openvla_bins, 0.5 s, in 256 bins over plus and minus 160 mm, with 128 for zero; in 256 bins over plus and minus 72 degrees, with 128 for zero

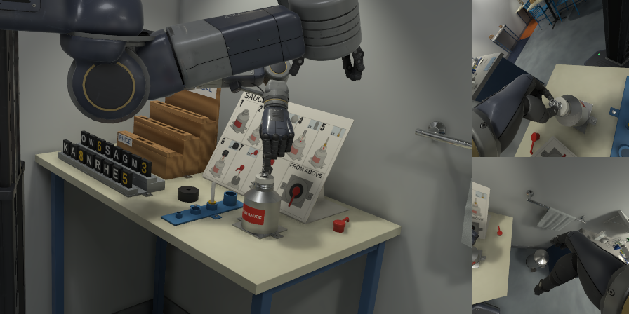R 168 -166 1135, -9 95 28, 97 2 23, 96, tips 15 -12 123, 21 106 124, 4 106 125, -13 107 122, -28 104 102. L 74 18 1426, -9 95 29, -5 -29 95, 4, tips 15 -34 124, 15 -62 125, 7 -45 63, -10 -43 56, -22 -42 51. Base. Camera 589, 8 -95 -29

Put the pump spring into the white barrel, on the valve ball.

128 128 128 128 128 128 255 128 128 128 128 128 128 128 128 128 128 128 128 128 128 128 127 137 132 128 128 128 0 128 128 128 128 128 128 128 128 128 128 128 128 128 128 128 128 128 128
